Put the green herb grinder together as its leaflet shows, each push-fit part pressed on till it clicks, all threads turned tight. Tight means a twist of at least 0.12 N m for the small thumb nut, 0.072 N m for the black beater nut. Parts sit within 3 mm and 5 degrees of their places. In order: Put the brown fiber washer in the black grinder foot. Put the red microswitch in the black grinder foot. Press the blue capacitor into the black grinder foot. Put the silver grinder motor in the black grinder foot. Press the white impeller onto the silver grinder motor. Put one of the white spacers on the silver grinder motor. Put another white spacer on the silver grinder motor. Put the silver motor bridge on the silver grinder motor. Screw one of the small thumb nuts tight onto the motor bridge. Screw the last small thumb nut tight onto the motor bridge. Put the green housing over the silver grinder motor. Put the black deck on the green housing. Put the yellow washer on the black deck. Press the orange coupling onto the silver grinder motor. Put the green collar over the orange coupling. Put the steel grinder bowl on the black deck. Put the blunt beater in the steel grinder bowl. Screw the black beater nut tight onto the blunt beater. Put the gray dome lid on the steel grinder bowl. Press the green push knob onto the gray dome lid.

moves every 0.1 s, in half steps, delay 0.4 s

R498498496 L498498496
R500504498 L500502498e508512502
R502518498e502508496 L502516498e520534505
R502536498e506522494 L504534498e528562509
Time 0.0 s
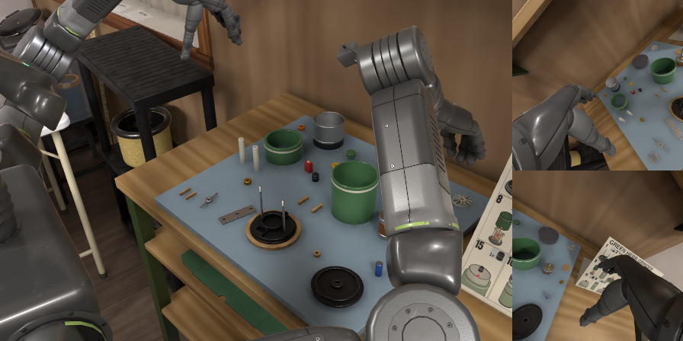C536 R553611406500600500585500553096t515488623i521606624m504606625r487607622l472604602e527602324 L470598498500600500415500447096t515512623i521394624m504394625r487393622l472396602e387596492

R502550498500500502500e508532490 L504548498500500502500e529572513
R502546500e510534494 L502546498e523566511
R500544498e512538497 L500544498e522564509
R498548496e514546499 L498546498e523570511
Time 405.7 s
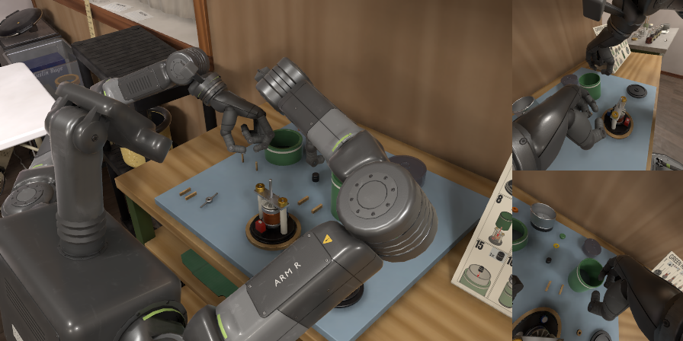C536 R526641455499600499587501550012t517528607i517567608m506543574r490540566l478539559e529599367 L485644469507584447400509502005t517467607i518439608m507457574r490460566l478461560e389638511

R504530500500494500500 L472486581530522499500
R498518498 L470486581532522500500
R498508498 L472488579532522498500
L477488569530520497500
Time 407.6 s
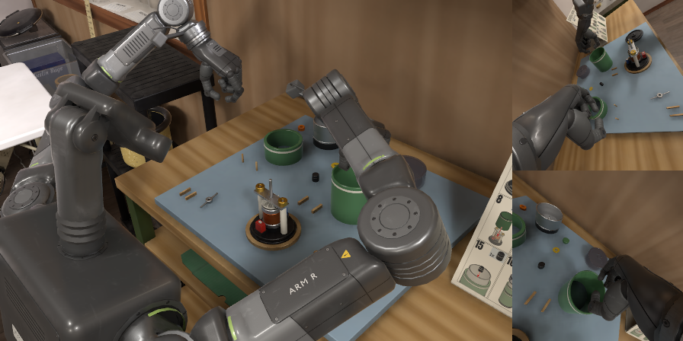C536 R539649462500600500575500566012t517528607i517567608m506543574r490540566l478539559e535609367 L471638512499600500410499544005t517467607i518439608m507457574r490460566l478461560e390632510

hold
Rt500499501i500501502m500500501
Rt501493508i499508510m499501511
Rt501479517i500522516m499510532
Rt500468515i505532513m499538546
Rt498469507i504527504m501559536
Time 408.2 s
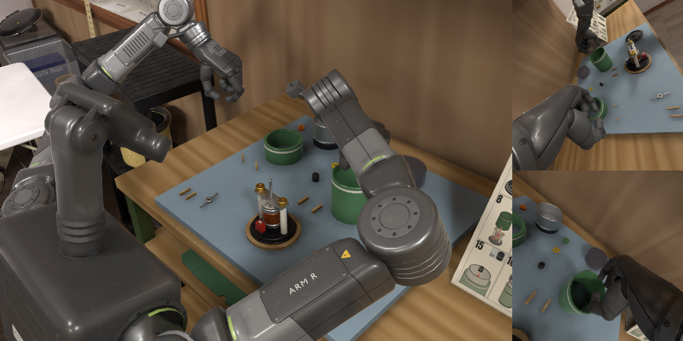C536 R539649462500600500575500566012t517528607i517567608m506543574r490540566l478539559e535609367 L472637512499600500410499544005t517467607i518439608m507457574r490460566l478461560e390632510

Rt497482500i505513499m501545516
Rt498492499i503504499m501527502
Ri503503499
hold
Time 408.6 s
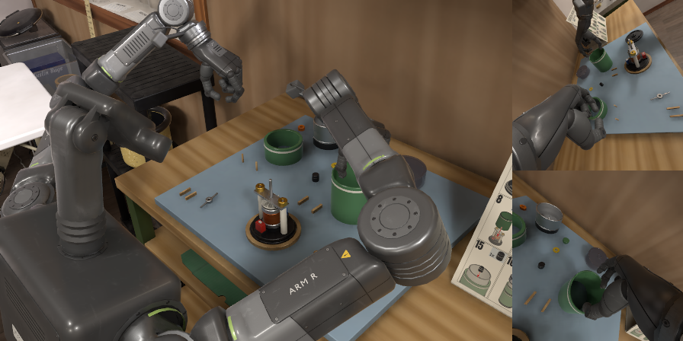C536 R539649462500600500575501566080t517496625i520602625m505579624r490540566l478539559e535609367 L472637512499600500410499544005t517467607i518439608m507457574r490460566l478461560e390632510

hold
hold
hold
hold
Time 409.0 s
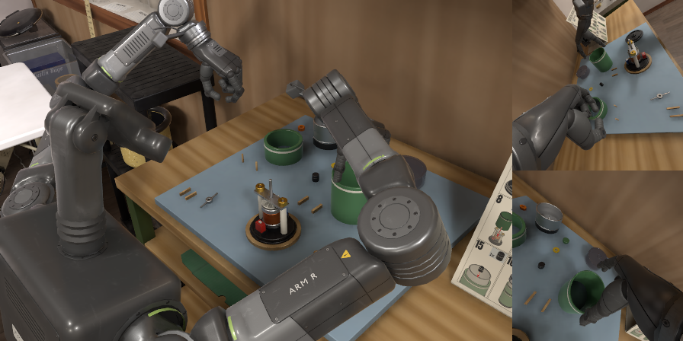C536 R539649462500600500575501566096t515488623i524605624m506606626r490540566l478539559e535609367 L472637512499600500410499544005t517467607i518439608m507457574r490460566l478461560e390632510

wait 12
R498518498
R496536498
R496540496
R498528496
R498516496
hold
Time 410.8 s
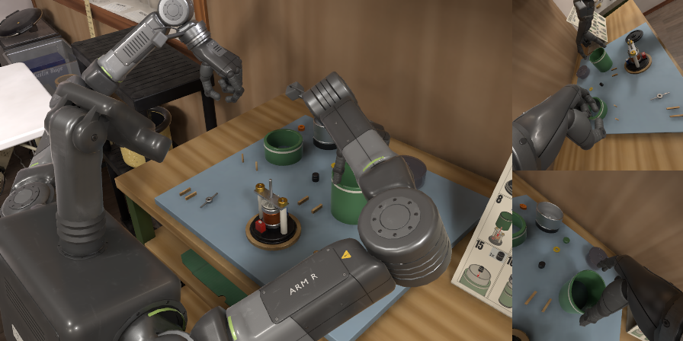C536 R538652462500600500575501566096t515488623i524605624m506606626r490540566l478539559e535610367 L471637512499600500410499544005t517467607i518439608m507457574r490460566l478461560e390632510

hold
R500498498
hold
hold
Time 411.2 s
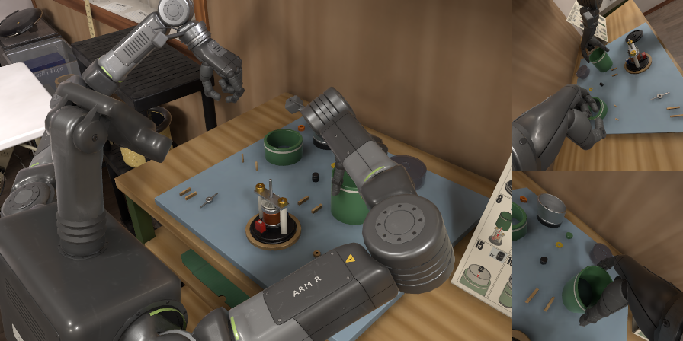C536 R538657462500600500575500566096t515488623i524605624m506606626r490540566l478539559e537613367 L472637512499600500410499544005t517467607i518439608m507457574r490460566l478461560e390632510

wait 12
Rt500508501i500493501m500496500
Rt500509501i500492501m500495500
Ri500493501
Rt500500501i500500501m500496499
Rm500496500
Rm500495500
Rt500505501m500498500
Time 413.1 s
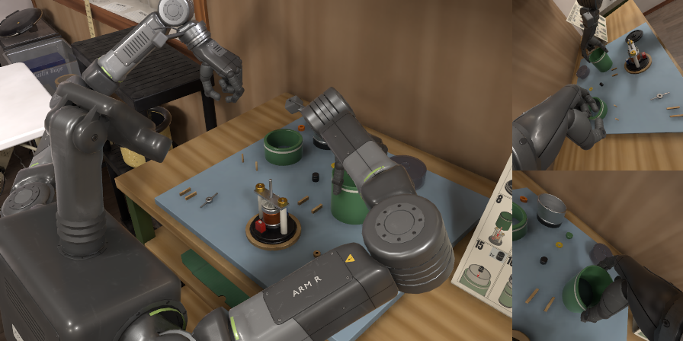C536 R538657462500600500575501566092t515494624i524600625m506602626r490540566l478539559e537613367 L472637512499600500410499544005t517467607i518439608m507457574r490460566l478461560e390632510

Rt500525503i499488502m500490500r500500498l501501498
Rt501543501i498479503m500482499r500500497
Rt502551498i498474503m500476498r500500497l501500497
Rm500475498r500500497l500500498
Rr500500497l500500498
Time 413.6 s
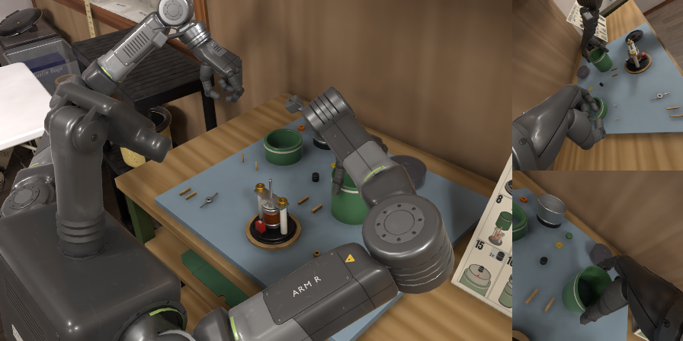C536 R538657462500600500575500566093t515492624i524602625m506598625r490540566l478539559e537613367 L472637512499600500410499544005t517467607i518439608m507457574r490460566l478461560e390632510

Rr500500497l501501498
Rr500500497l501501498
hold
Rr500501497l500500498
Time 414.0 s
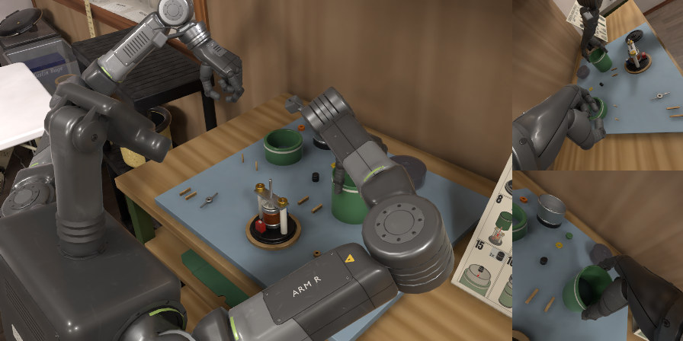C536 R538657462500600500575500566087t515496625i524600626m506598625r490540561l479539556e537613367 L471637512499600500410499544005t517467607i518439608m507457574r490460566l478461560e390632510

R500484498
R500464498
R494438496t502547497r499501499l500501499
R482418491
R465412486
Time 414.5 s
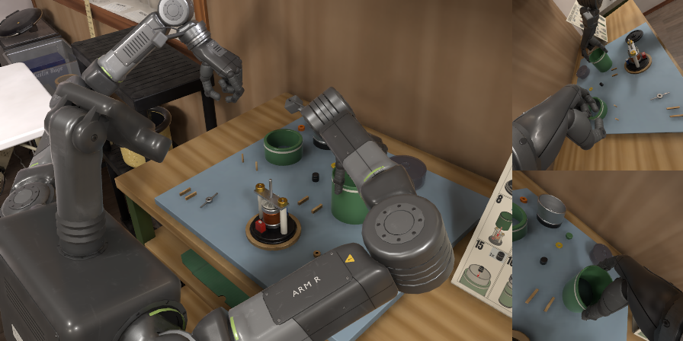C536 R538657462500600500575500566087t515497625i524600626m506598625r490540558l479540553e537613367 L472637512499600500410499544005t517467607i518439608m507457574r490460566l478461560e390632510

R449410481500502500500r500502499l500501499
R435416477
R427422474500502500500
R419430472500502500500e466452498
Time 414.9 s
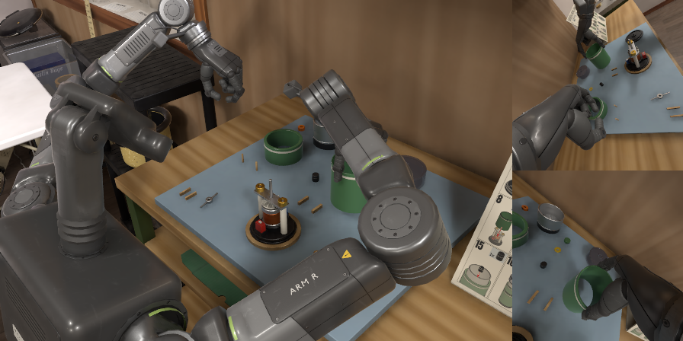C536 R536645461500600500575500566087t515497625i524600626m506598625r490541557l478541552e533606367 L472637512499600500410499544005t517467607i518439608m507457574r490460566l478461560e390632510

R415438472e464454498
R413448470500502500500 Le502496500
R409462470500502500500
R419482472
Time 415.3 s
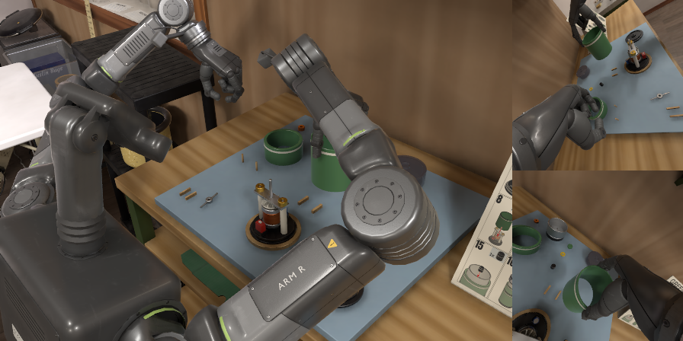C536 R523628457500600500576500565087t515497625i524600626m506599625r490543556l478542551e527597367 L471637512499600500410499544005t517467607i518439608m507457574r490460566l478461560e390632510

R431502475500502500500
R451526482
R469542486500502502500
R484546493
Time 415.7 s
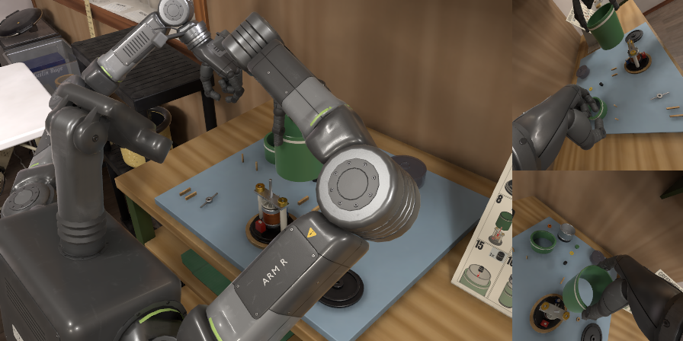C536 R505619451500600500577500564087t515497625i524600626m506599625r490543556l478542551e521590367 L471637512499600500410499544005t517467607i518439608m507457574r490460566l478461560e390631510

R494536496
R498520496
hold
hold
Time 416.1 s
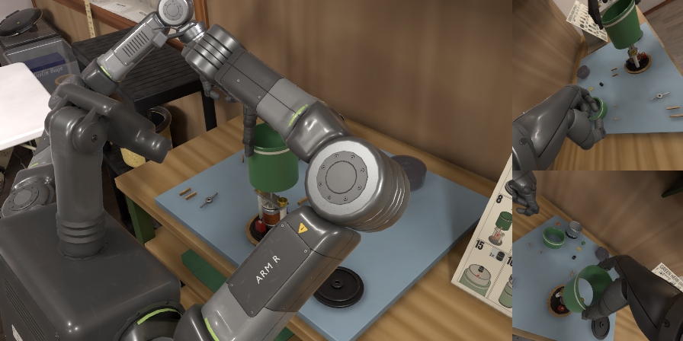C536 R496624449500600500577500563087t515497625i524600626m506599625r490543556l478542551e520589367 L471637512499600500410499544005t517467607i518439608m507457574r490460566l478461560e390631510

hold
hold
hold
hold
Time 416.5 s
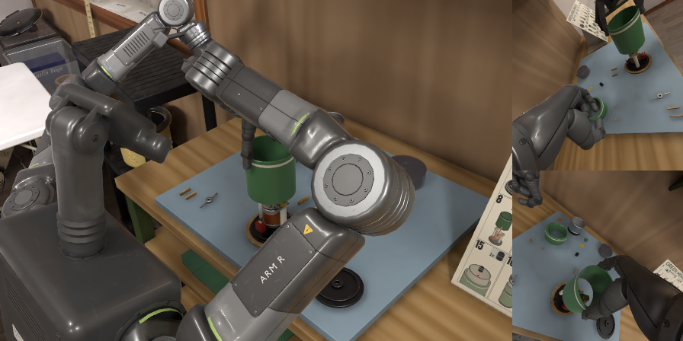C536 R495630448500600500578500563087t515497625i524600626m506599625r490543556l478542551e522591368 L472637512499600500410499544005t517467607i518439608m507457574r490460566l478461560e390631510

R500498498
R498502498
R498506500
R498506498
R500504498
R500504496t503546498m500474498
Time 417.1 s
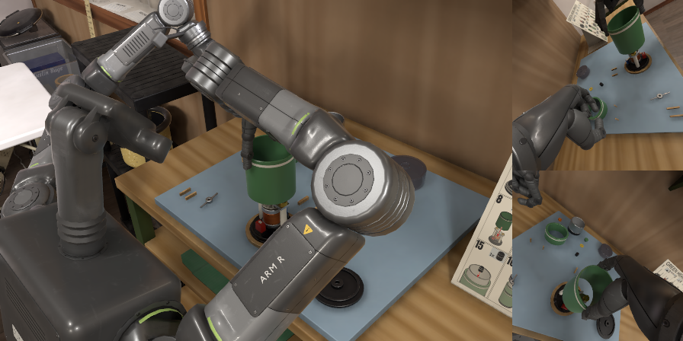C536 R495630448499600500578501563087t515497625i524600626m506599625r490543556l478542551e522591368 L472637512499600500410499544005t517467607i518439608m507457574r490460566l478461560e390631510

R500504496
R500502496
R500502498
R500502498
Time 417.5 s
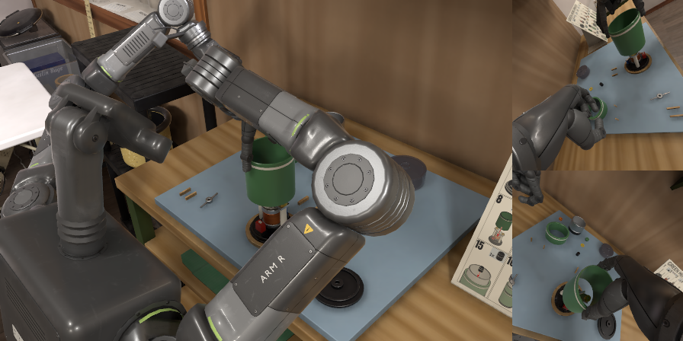C536 R495631449499600500578501563087t515497625i524600626m506599625r490543556l478542551e522591368 L472637512499600500410499544005t517467607i518439608m507457574r490460566l478461560e390631510

R500502498
R498500496
R498500496
hold
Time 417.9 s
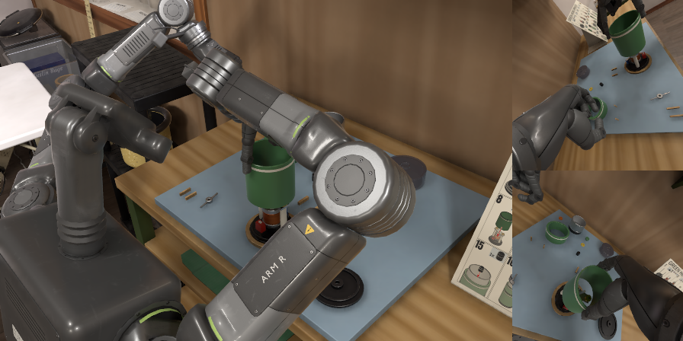C536 R495632449499600500578501563087t515496625i524600626m506598625r490543556l478542551e522592368 L472637512499600500410499544005t517467607i518439608m507457574r490460566l478461560e390631510

hold
R500512496e500500500
R500530496e504504502
R500548498
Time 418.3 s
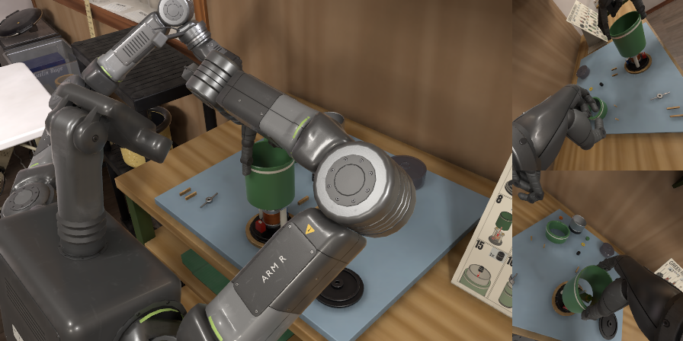C536 R495633449499600500578501563087t515496625i524600626m506598625r490543556l478542551e522592368 L472637512499600500410499544005t517467607i518439608m507457574r490460566l478461560e390631510

R500558498
R500558498
R500548496
R500534496
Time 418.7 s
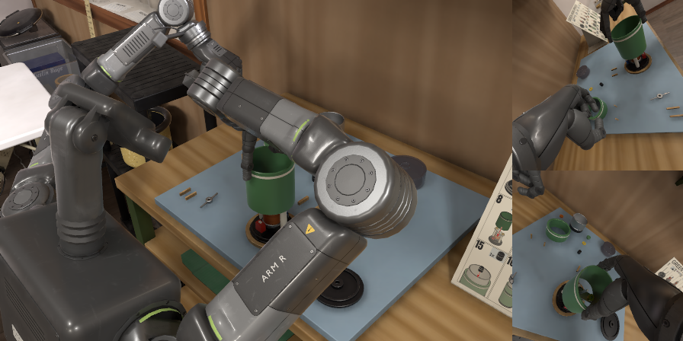C536 R495639449500600500578500563087t515496625i524600626m506598625r490543556l478542551e523593369 L471637512499600500410499544005t517467607i518439608m507457574r490460566l478461560e390631510

R498520496
R498510496
hold
R500498498
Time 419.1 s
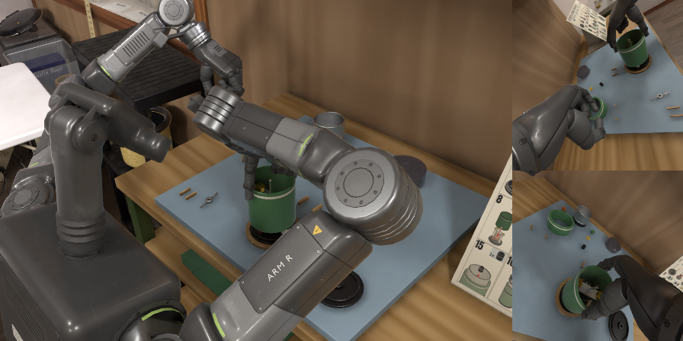C536 R495649449499600500578501563087t515496625i524600626m506598625r490543556l478542551e526597370 L472638512499600500410499544005t517467607i518439608m507457574r490460566l478461560e390631510

hold
hold
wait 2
R500498496
R500500496502500498500
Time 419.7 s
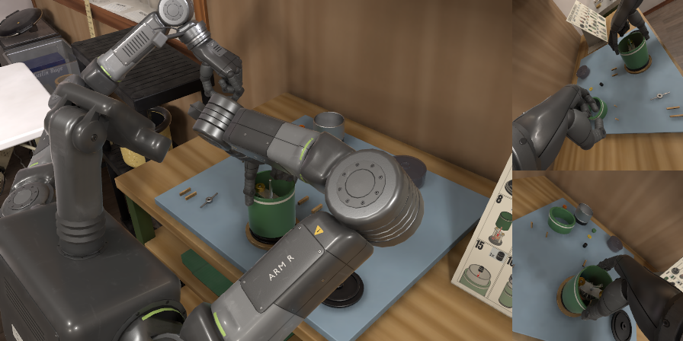C536 R495651449499600500578501563087t515496625i524600626m506598625r490543556l478542551e526597371 L472637512499600500410499544005t517467607i518439608m507457574r490460566l478461560e390631510

R500502496
R500504496502500498500
R500504496
R500504498t501546498
R500502498
R500502498
R500502496
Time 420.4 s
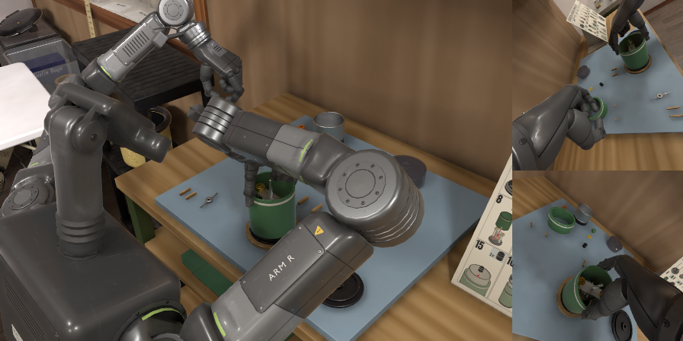C536 R495652448501600501578499563087t515496625i524600626m506598625r490543556l478542551e526597371 L472637512499600500410499544005t517467607i518439608m507457574r490460566l478461560e390631510

R500502496
R498502498
R498502498
hold
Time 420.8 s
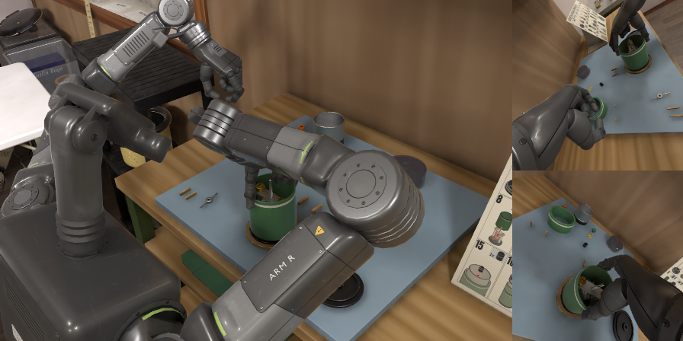C536 R495653449501600501578499563087t514496625i524599626m506598625r490543556l478542551e526598371 L472637512499600500410499544005t517467607i518439608m507457574r490460566l478461560e390631510

hold
hold
R500502496
R500504496
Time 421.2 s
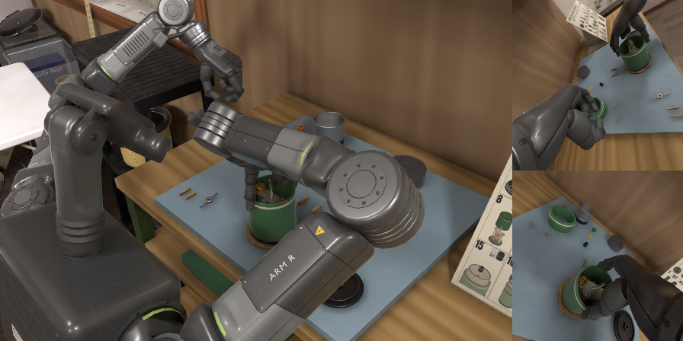C536 R495654449501600501578499563087t514496625i524599626m506598625r490543556l478542551e526598371 L472637512499600500410499544005t517467607i518439608m507457574r490460566l478461560e390631510

R500508498
R500510498
R500512496
R500516496
R500518496t503546498i498475502
R500522496
R500524496t503549497i498476502m500476498
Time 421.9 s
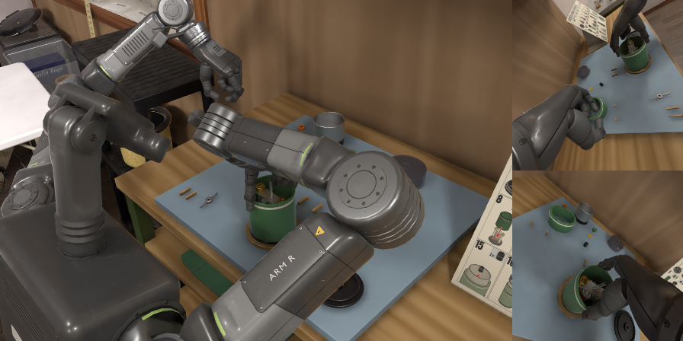C536 R495654449501600501578499563087t514496625i524599626m506598625r490543556l478542551e527598371 L471637512499600500410499544005t517467607i518439608m507457574r490460566l478461560e390631510

R500526496
R502530496
R502532496
R502534498
R502536498
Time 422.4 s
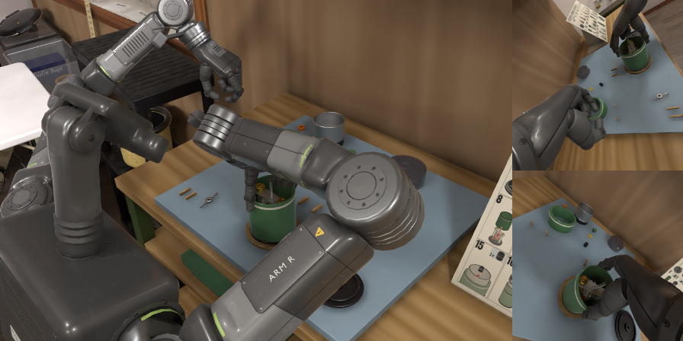C536 R495654449501600502578498563087t514497625i524599626m505598625r490543556l478542551e527599372 L471637512499600500410499544005t517467607i518439608m507457574r490460566l478461560e390631510

R502538496
R502500498498500500500 L504500500
hold
hold
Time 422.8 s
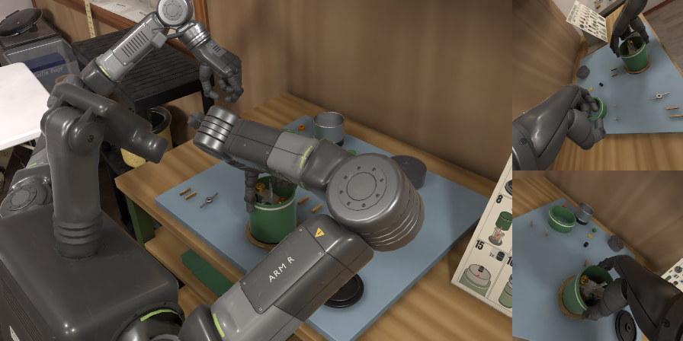C536 R495655449501600503578498563087t513496625i523599626m505598625r490543556l478542551e527599372 L471637512499600500410499544005t517467607i518439608m507457574r490460566l478461560e390631510

hold
hold
hold
R500500498498500502500t501525502i499488502m500488500
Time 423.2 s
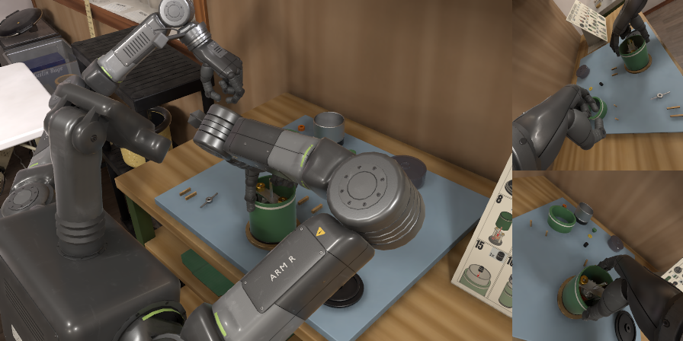C536 R495654449501600502578498563087t513497625i524599626m505598625r490543556l478542551e527599372 L472638512499600500410499544005t517467607i518439608m507457574r490460566l478461560e390631510

R500498496t500501500i500500501m500500501
Rt500499500i500501500m500501500
R500496496t500499500m500501500
R500486496t500500501i500498501m500502500
R498476496t500500501i499500500m500503500
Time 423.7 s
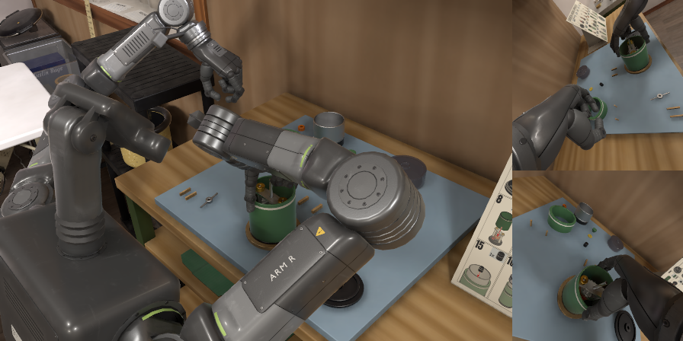C536 R495654449501600501578498563088t513496625i524600626m505599625r490543556l478542551e527599372 L472638512499600500410499544005t517467607i518439608m507457574r490460566l478461560e390631510

R498466496t501498499i500503499m500506500r500498504l500498503
R500468498t501496499i500504499m501505500r500499503l500499503
R500478498t501496499r500498507l501498506
Rr500499505l501500503
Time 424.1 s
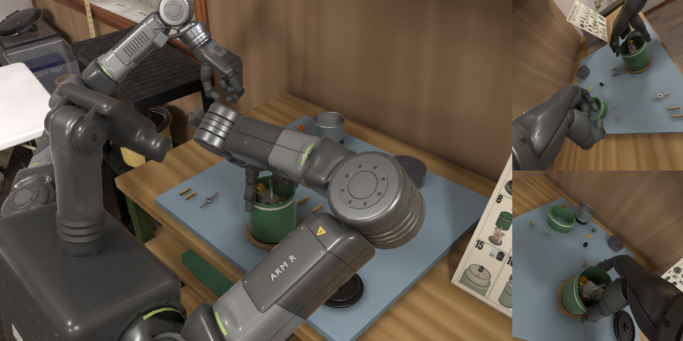C536 R495653449501600501578499563095t513491624i524602626m505601626r490543556l478542551e526598371 L472638512499600500410499544005t517467607i518439608m507457574r490460566l478461560e390631510

Rr500500504l500500503
Rr500500502l500500502
Rr500500502
hold
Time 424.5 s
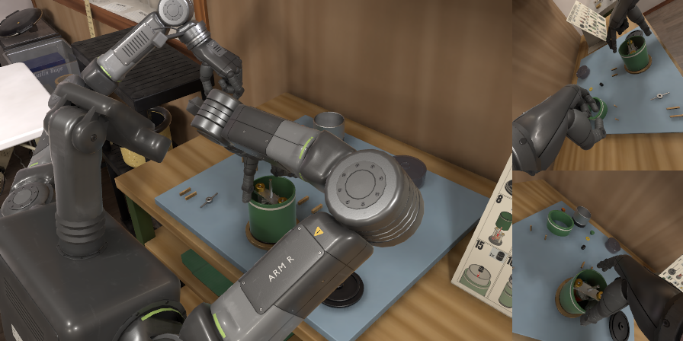C536 R495648449500600501578499563096t514488623i524605624m506606626r490541562l478540556e526597370 L472638512499600500410499544005t517467607i518439608m507457574r490460566l478461560e390631510

Rr500500501l501500501
Rm500499500
Ri498500500m499482499
Ri495500500m498455486
Ri493500500m499444462l500499500
Ri494500500m501462456l500499501
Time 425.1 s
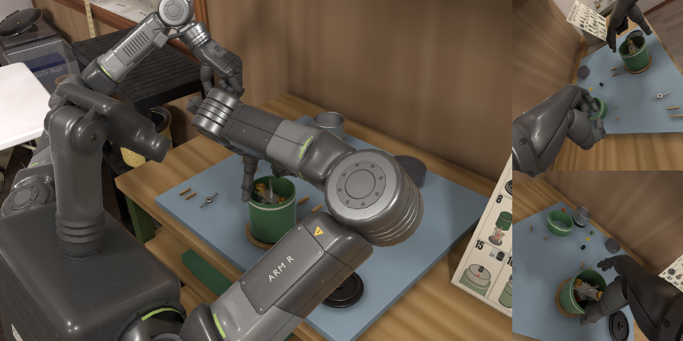C536 R495648449500600501578499563096t515488623i524606624m506606626r490541565l479540559e526597370 L472638512499600500410499544005t517467607i518439608m507457574r490460566l478461560e390631510

Rm501484470
hold
Rm501499493
hold
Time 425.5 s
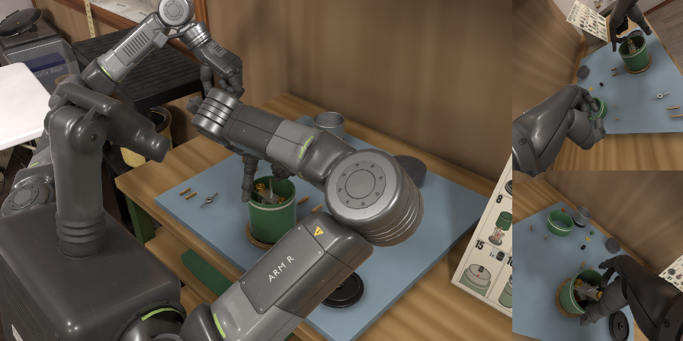C536 R495648449500600501578499563074t515488623i518605624m505551599r490541566l479539559e526597370 L472638512499600500410499544005t517467607i518439608m507457574r490460566l478461560e390631510

hold
Rm500500499
hold
hold
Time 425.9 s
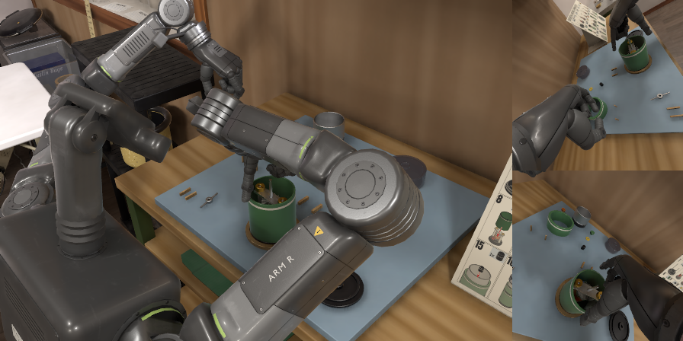C536 R495648449500600501578499563071t515488623i515606624m506544576r490541566l479539560e526597370 L472638512499600500410499544005t517467607i518439608m507457574r490460566l478461560e390631510

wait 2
R502488494500494500500t500503501i499490502
R507480488500488500500t500509501i499485502
R515480477500482500500t500511501i500484496
R522488465500482500500t500511500i500489491
R530498453500482500500t500509496i501490484
R535504446500482500500t500510490i501490487
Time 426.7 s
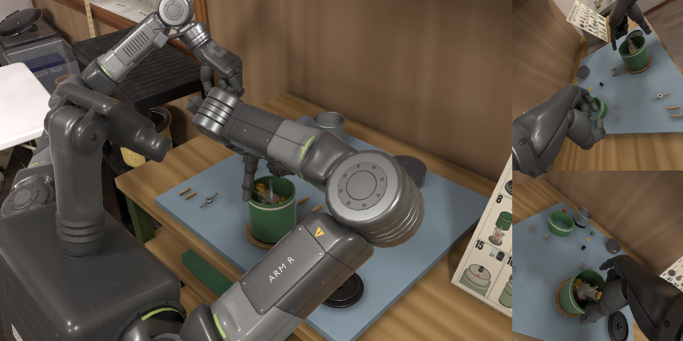C536 R495647448500600501576499565066t515490624i515599625m506544574r490541566l479539560e526597370 L472638512499600500410499544005t517467607i518439608m507457574r490460566l478461560e390631510

R539510440500480502500t501512483i502489492e532534421
R541516436498482502500t501510486i501496498
R543522436498482500500t501511492i500497500
R543526436500482500500t499502500i500496499
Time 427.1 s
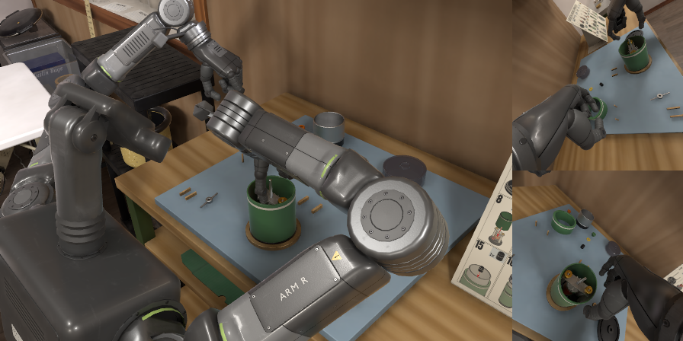C536 R500645441500600501567499574042t515505622i515580612m506544574r490541566l479539560e531599361 L472638512499600500410499544005t517467607i518439608m507457574r490460566l478461560e390631510

R543526438500482500500t500511498i502485495m500500498r500500498l500501498
R541530438500484500500t500503499i500499500m499500500r500500501l501500500
R539534440498484500500t501508497i500495499m500500499r500499500l500500499
R537538444498482500500t501498500i499507502m500500501r500500501l500500501
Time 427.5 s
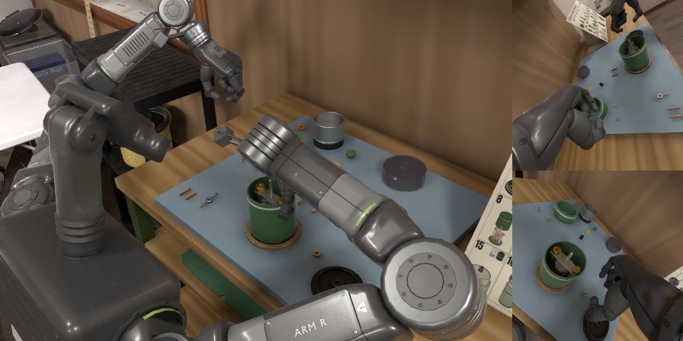C536 R509649429500600500557500582024t516519607i516573608m506544574r490541566l479539560e537607344 L472638512499600500410499544005t517467607i518439608m507457574r490460566l478461560e390631510

R533542448498482500500e492552422
R528544455500482500500e487548429
R520544467500482500500e489542447
R513544479500482500500e490530465
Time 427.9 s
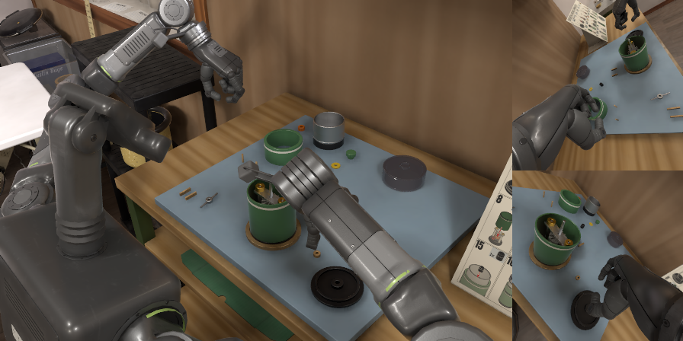C536 R517656417500600500547500588013t516526606i518566606m506544573r490540566l479539559e540619326 L472638512499600500410499544005t517467607i518439608m507457574r490460566l478461560e390631510

R505540488500488500500e495524478
R500536494e498516490
R498530498
R500518500500500500500
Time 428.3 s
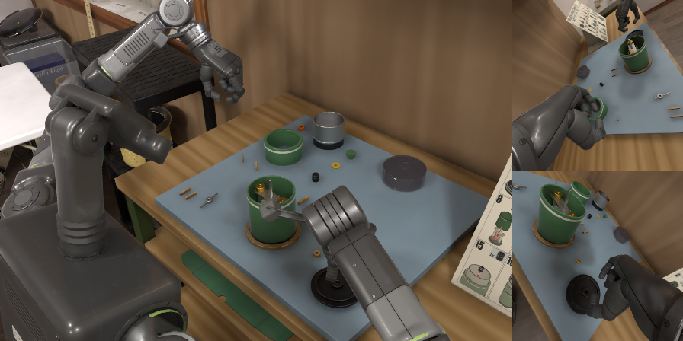C536 R523665409500600499535501594019t517523606i517571607m506544574r490541566l478539560e538629312 L472638512499600500410499544005t517467607i518439608m507457574r490460566l478461560e390631510

R498508500
hold
hold
hold
